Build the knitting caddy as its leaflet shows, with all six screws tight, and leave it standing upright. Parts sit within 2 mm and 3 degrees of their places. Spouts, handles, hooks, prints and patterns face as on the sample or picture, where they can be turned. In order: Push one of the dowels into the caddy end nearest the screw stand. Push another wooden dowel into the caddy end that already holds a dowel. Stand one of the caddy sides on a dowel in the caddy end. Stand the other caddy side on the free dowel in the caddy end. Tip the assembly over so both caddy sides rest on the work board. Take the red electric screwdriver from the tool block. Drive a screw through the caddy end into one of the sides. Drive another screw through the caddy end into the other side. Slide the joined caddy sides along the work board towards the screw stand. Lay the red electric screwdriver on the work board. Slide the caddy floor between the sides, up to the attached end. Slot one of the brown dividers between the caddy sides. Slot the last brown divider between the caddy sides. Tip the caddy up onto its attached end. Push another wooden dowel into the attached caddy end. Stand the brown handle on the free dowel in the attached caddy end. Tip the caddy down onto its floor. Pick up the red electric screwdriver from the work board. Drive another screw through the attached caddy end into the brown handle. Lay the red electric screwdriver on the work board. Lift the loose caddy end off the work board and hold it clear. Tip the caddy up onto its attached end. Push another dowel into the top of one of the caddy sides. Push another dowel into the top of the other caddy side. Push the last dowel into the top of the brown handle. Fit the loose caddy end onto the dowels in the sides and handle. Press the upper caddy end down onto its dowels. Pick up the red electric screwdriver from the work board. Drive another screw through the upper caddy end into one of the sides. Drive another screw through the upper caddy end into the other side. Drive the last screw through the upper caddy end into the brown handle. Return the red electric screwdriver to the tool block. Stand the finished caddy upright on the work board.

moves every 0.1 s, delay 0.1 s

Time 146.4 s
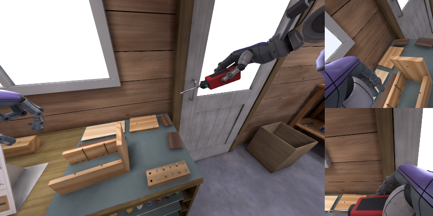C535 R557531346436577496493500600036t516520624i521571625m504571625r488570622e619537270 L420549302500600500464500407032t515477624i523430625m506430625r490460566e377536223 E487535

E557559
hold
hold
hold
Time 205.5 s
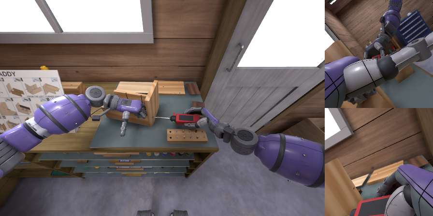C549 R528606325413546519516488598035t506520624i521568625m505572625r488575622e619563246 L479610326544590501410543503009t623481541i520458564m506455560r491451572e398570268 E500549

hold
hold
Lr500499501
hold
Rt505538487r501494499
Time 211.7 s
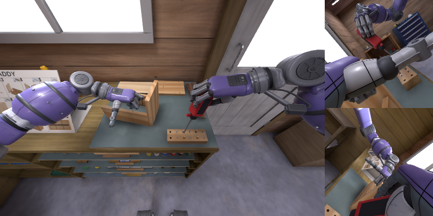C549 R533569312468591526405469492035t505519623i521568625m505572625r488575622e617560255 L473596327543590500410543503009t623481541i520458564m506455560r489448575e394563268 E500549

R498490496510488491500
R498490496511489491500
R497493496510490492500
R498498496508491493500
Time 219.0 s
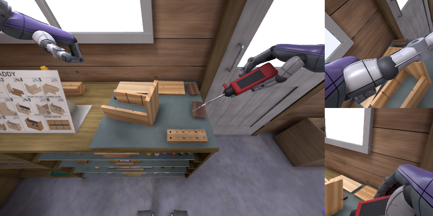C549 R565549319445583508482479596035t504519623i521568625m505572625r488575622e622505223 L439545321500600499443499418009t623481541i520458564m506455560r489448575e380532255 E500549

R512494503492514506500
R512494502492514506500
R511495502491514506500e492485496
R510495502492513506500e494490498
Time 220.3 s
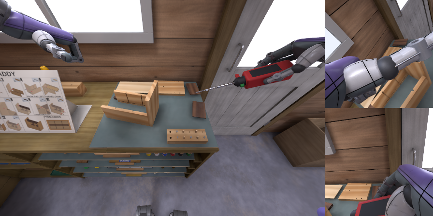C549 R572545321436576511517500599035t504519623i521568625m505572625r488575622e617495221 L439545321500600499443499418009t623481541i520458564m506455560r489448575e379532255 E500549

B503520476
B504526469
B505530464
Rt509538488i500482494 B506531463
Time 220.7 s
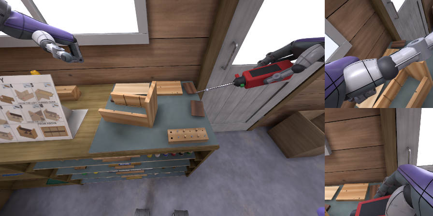C549 R572545321436576511517500599035t504519623i521568625m505572625r488575622e618496221 L439545321500600499443499418009t623481541i520458564m506455560r489448575e380532255 E500549

B505531463
B505528467
B504523472
B503516481
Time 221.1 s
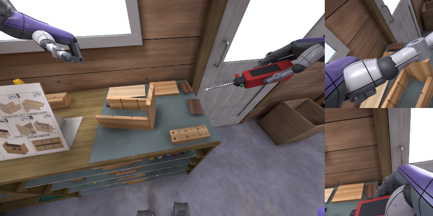C549 R572545321436576511517500599035t504519623i522568625m505572625r488575622e618495221 L439545321500600499443499418009t623481541i520458564m506455560r489448575e380532255 E500549

B501507491
hold
hold
hold
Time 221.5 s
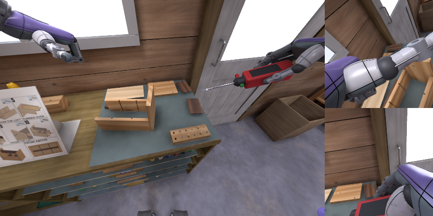C549 R572545321436576511517500599035t504519623i522568625m505572625r488575622e617495221 L439545321500600499443499418009t623481541i520458564m506455560r489448575e379532255 E500549

hold
hold
hold
hold
R498506503499500501500 L503505502501502499500
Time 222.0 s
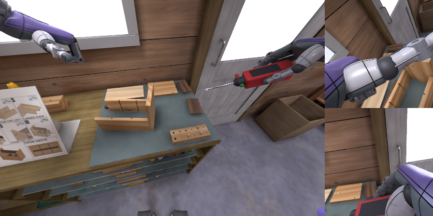C549 R572545321436576511517500599035t504519623i522568625m505572625r488575622e618495221 L439545321500600499443499418009t623481541i520458564m506455560r489448575e380532255 E500549

R495514507498500503500 L506511506501505498500
R491525514496500505500 L512519511502510496500
R488534519494501507500 L517525514503513494500
R485542522492501508500 L519530517503516493500
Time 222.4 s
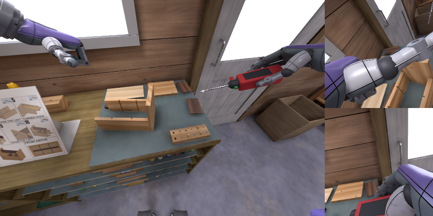C549 R569553326432573507517506598035t504519623i522568625m505572625r488575622e620500231 L443551324504600501434503425009t623481541i520458564m506455560r489448575e380535256 E500549

R484543522492500508500e504521541 L519531518504516493500
R485542521493500508500 L519530517504515494500
R486540521494501508500 L518529516504515494500
R486539521494501508500 L518528515503515494500
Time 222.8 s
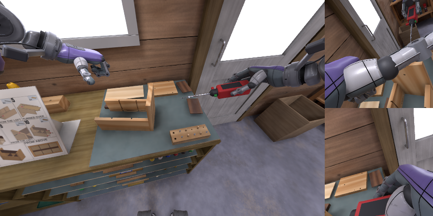C549 R562571334424565499515519597035t504519623i522568625m505572625r488575622e621510248 L452564332514599504419514442009t623481541i520458564m506455560r489448575e384542262 E500549

R485540520493501508500 L518529516503514494500
R485542521493501508500 L519530517504515493500
R484542523493501508500 L519531517504516493500
R482544523493501508500 L520533518504517493500e523521522
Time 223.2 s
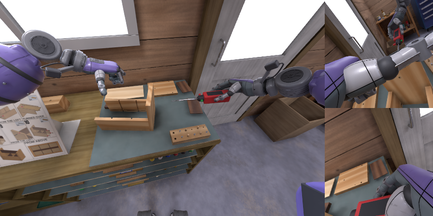C549 R556588343417556494514531594035t504519623i522568625m505572625r488575622e617523263 L460576339525597504411525463009t623481541i520458564m506455560r489448575e391552270 E500549

R481540521494501508500 L520532519504516494500
R480533517495500506500 L520532518504516494500
R479523511496500504500 L521533517504516493500
R480512507498500503500 L521534516504514494500
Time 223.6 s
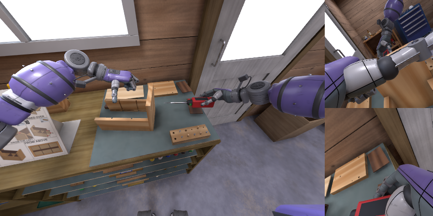C549 R548604351412547489510540591035t504519623i522568625m505572625r488575622e611536275 L469591347535594501407535487009t623481541i520458564m506455560r489448575e404561280 E500549

R485504503 L520535512503511496500
R491500501 L518533507502507498500
R496499499 L513525503
L507516501
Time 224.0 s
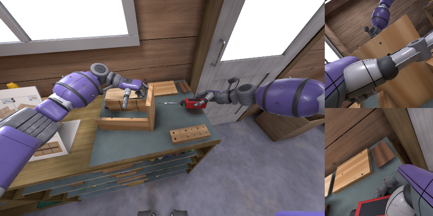C549 R542606352411545489510542590035t504519623i522568625m505572625r488575622e609537277 L478605351541591499409541501009t623481541i520458564m506455560r489448575e416567286 E500549

L502507500500500500500
R500499500
hold
L500499500
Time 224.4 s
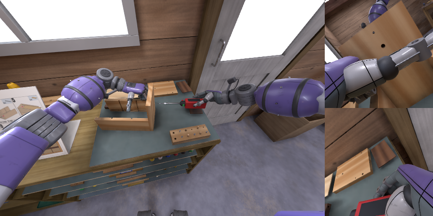C549 R542606352411545489510541590035t504519623i522568625m505572625r488575622e609537277 L479608351541591499409541501009t623481541i520458564m506455560r489448575e417568286 E500549

hold
hold
R497500500 L501501500
R493500500500501501500 L502503500
R491500500 L503505500
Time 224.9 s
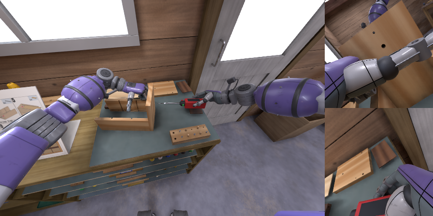C549 R541606352411545489510541590035t504519623i522568625m505572625r488575622e609537277 L479608352541591499409541501009t623481541i520458564m506455560r489448575e417568286 E500549

R492500500 L504507500
R496500500 L504508500
L503509500
R500499500 L501508500
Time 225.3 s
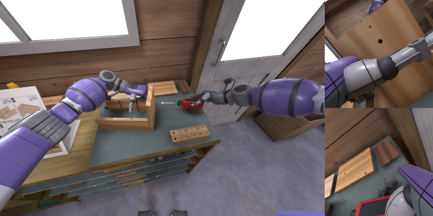C549 R539606352411544490510541590035t504519623i522568625m505572625r488575622e608537278 L481611352541591499409541501009t623481541i520458562m506455560r489448575e419569287 E500549

L500510500
L500512500
hold
L499513499
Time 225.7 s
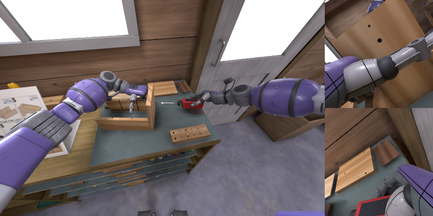C549 R538606352411544490510541590035t504519623i522568625m505572625r488575622e608537278 L481611352541591500409541501009t623481541i520457561m506455560r489448575e419570287 E500549

hold
hold
hold
hold
R500500503
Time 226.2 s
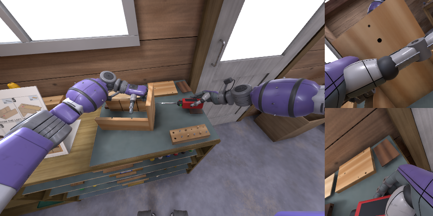C549 R538606352411544490510541590035t504519623i522568625m505572625r488575622e608537278 L481611352541591500409541501009t623481541i520457561m506455560r489448575e419570287 E500549

hold
hold
hold
R498500501
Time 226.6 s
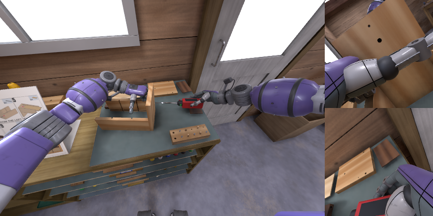C549 R538606353411544490510541590035t504519623i522568625m505572625r488575622e608537279 L481611352541591500409541501009t623481541i520457561m506455560r489448575e419570287 E500549

R497500501
R496500501
R497500501
R497500501
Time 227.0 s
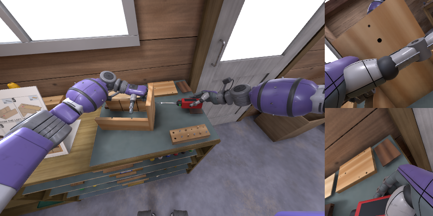C549 R537606352411544490510541590035t504519623i522568625m505572625r488575622e607537279 L481611352541591500409541501009t623481541i520457561m506455560r489448575e419570287 E500549

R497500502
hold
hold
Li500500502
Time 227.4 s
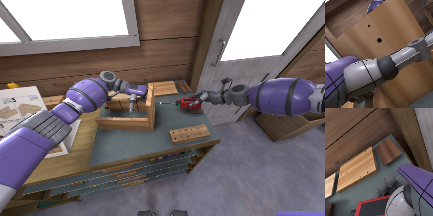C549 R536606353411544490510541590035t504519623i522568625m505572625r488575622e607537280 L481611352541591500409541501009t623481541i520457561m506455560r489448575e419570287 E500549

hold
hold
R499500501 Li500501502
R498500501
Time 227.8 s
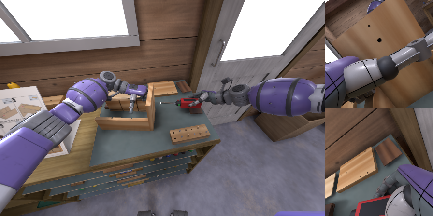C549 R536606353411544490510541590035t504519623i522568625m505572625r488575622e607537279 L481611352541591500409541502010t623481541i521457561m506455560r489448575e419570287 E500549

R496500501
R495500501
R494500501
R494500502
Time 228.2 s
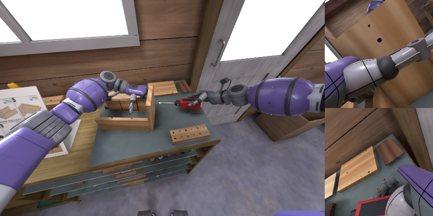C549 R534606353411544490510541590035t504519623i522568625m505572625r488575622e606537280 L481611352541591500409541501010t623481541i521457561m506455560r489448575e419570287 E500549

R495500502
hold
R498500501
R499500501
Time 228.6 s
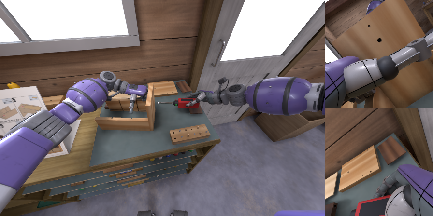C549 R533606353411544490510541590035t504519623i522568625m505572625r488575622e605537281 L481611352541591500409541502010t623481541i521457561m506455560r489448575e419570287 E500549

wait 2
R500500501 L500512499
R499500501
R498500501e502504498
R498500501 L501513500e502501501
R498500500
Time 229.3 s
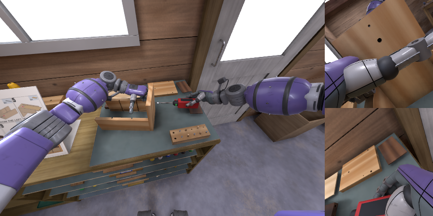C549 R533606352411544490510541590035t504519623i522568625m505572625r488575622e606537280 L481611352542591500409542501010t623481541i521457561m506455560r489448575e419569287 E500549

R497499501 L501513499
R496501500 L502513499
R495500500
L502513499
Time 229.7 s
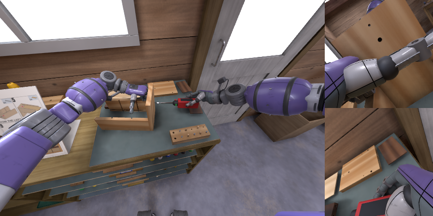C549 R532606352411544490511541590035t504520623i522567625m505572625r488576622e606537280 L481611353541591500409541501010t623481541i521457560m506455560r489448575e419569287 E500549

hold
Li500501503
R495501500
hold
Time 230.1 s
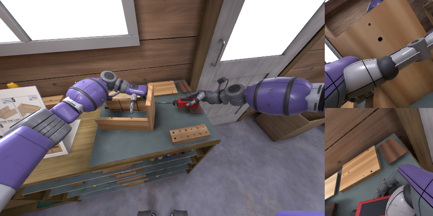C549 R532606352411545490511541590035t503520623i522567625m505572625r488576622e606537280 L481611353541591500409541501010t623481541i521457560m506455560r489448575e419569287 E500549

R495500500
R494500500 Li500500502
hold
hold
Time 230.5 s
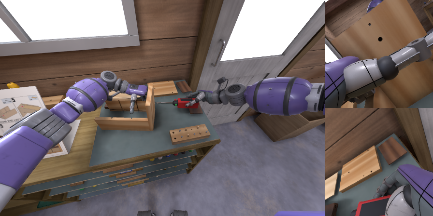C549 R532606352411545491511541591035t503520623i522567625m505572625r488576622e606537281 L481611353541591500409541501010t623481541i521457559m506455560r489448575e419569287 E500549

hold
Rt511538488i498482494m500488497r500493499
hold
hold
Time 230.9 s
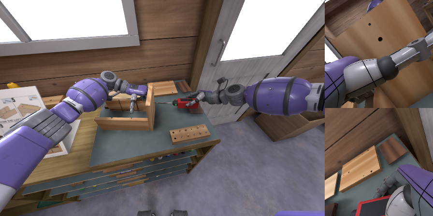C549 R532606352411545491511541591035t503520623i521567625m505572625r488576622e606537281 L481611353542591500409542501010t623481541i521457559m506455560r489448575e419569287 E500549

hold
hold
hold
Li500500501
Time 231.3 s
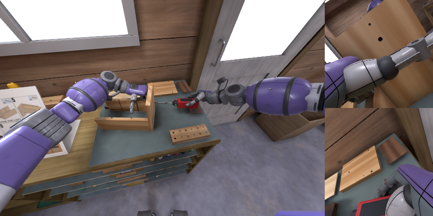C549 R532606352411545491511541591035t503520623i521568625m505572625r488576622e606537281 L481611353542591500409542501010t623481541i521457559m506455560r489448575e419569287 E500549

hold
hold
hold
hold
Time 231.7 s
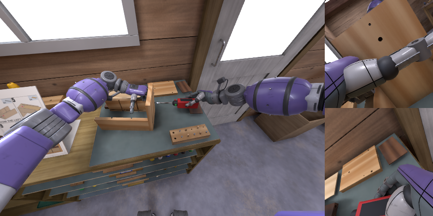C549 R532606352411545491511541591035t503520623i521568625m505572625r488576622e606537281 L481611353542591500409542501010t623481541i521456559m506455560r489448575e419569287 E500549

hold
hold
hold
hold
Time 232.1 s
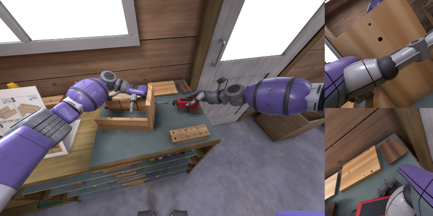C549 R532606352411545491511541591035t503520623i521568625m505572625r488576622e606537281 L481611353542591500409542501010t623481541i521456559m506455560r489448575e419569287 E500549

hold
hold
Rt512538488
hold
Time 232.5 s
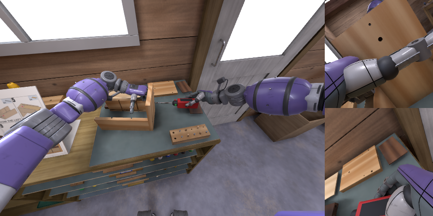C549 R532606352411545491511541591035t503520623i521568625m505572625r488576622e606537281 L481611353542591500409542501010t623481541i521456559m506455560r489448575e419569287 E500549

hold
hold
hold
hold
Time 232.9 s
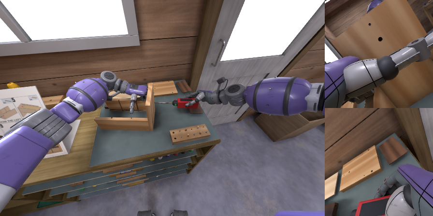C549 R532606352411545490511541591035t504520623i521568625m505572625r488576622e606537281 L481611353542591500409542501010t623481541i521456559m506455559r489448575e419569287 E500549

hold
R497501501 L502513499
L502513500
hold
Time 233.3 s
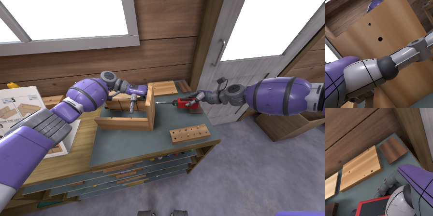C549 R532606352411545490511541591035t504520623i521568625m505572625r488576622e606537281 L481611353542591500409542501010t623481541i521456559m506455560r489448575e420569288 E500549

L501513500i500500501
hold
hold
hold
R496501501
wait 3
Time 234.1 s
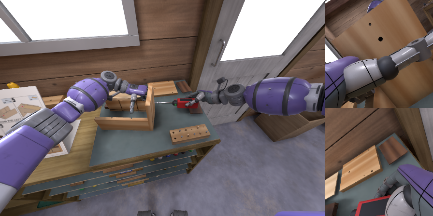C549 R532606353411545490511541591035t504519623i521568625m505572625r488575622e606537281 L481611353542591500409542502010t623481541i521456559m506455560r489448575e420569288 E500549

hold
R495501500
hold
hold
hold
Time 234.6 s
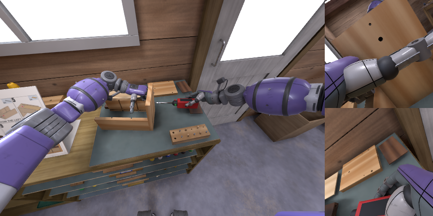C549 R532606352411545490511541591035t504519623i521568625m505572625r488575622e606537281 L481611353542591500409542502010t623481541i521456559m506455560r489448575e420569288 E500549

hold
hold
hold
hold
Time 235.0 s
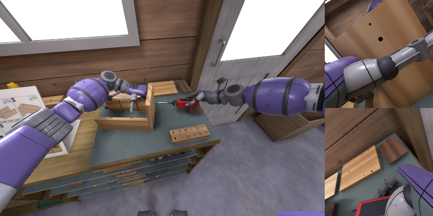C549 R532606352411545490511541591035t504519623i521568625m505572625r488575622e606537281 L481611353542591500409542502010t623481541i521456559m506455560r489448575e420569288 E500549

hold
Rt510538487
hold
Li500500501
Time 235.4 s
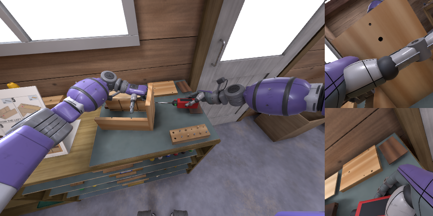C549 R532606352411545490511541591035t504520623i521568625m505572625r488575622e606537281 L481611353542591500409542502010t623481541i521456559m506455560r489448575e420569288 E500549

hold
R496500501
hold
hold
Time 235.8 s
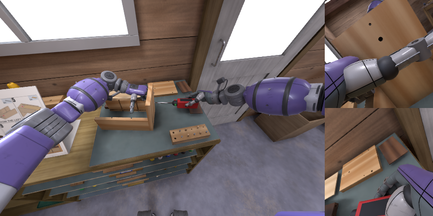C549 R532606353411545490511541591035t504520623i521568625m505572625r488576622e606537281 L481611353542591500409542502010t623481541i521456559m506455560r489448575e420569288 E500549

Li500500501
Li500500501
Li500500501
Li500500501
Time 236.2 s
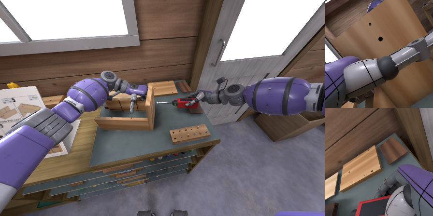C549 R532606353411545490511541591035t504520623i521568625m505572625r488576622e606537281 L481611353542591500409542502010t623481541i521456559m506455560r489448575e420569288 E500549

hold
Li500500501
Li500500501
Li500500501
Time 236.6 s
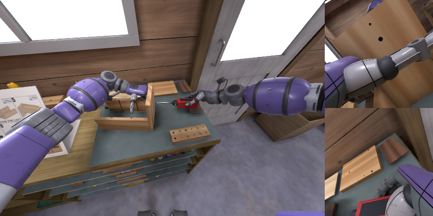C549 R532606353411545490511541591035t504520623i521568625m505572625r488576622e606537281 L481611353542591500409542502010t623481541i521456559m506455560r489448575e420569288 E500549

R495501500 L502513499i500500501
L502513498i500500501
R494500500 L503513497i500500501
R493500500 Li500500501
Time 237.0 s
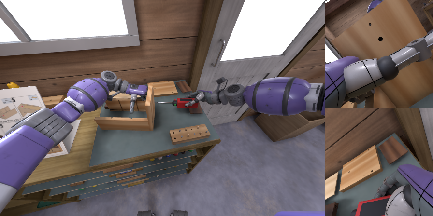C549 R531606352411545491511541591035t504520623i521568625m505572625r488576622e605537281 L481611353542591500409542501010t623481541i521456559m506455560r489448575e420569288 E500549

L503513497
R493500499 L504513497
hold
R493500499 Li500500501
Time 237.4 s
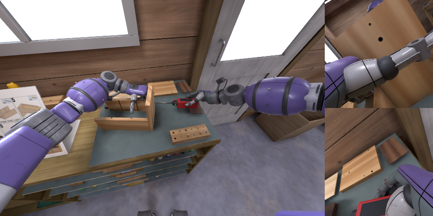C549 R531606352411545491511541591035t503520623i521568625m505572625r488576622e605537281 L482611352542591500409542501010t623481541i521456559m506456559r489448575e420569287 E500549

L503513497
hold
hold
R492500499
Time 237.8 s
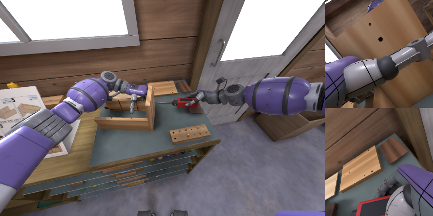C549 R531606352411545491511541591035t503520623i521568625m505572625r488576622e605537281 L482611352542591500409542501010t623481541i521456559m506456559r489448575e420569287 E500549

hold
Li500500501
Rt513537488m499488496r501494499
R492501499
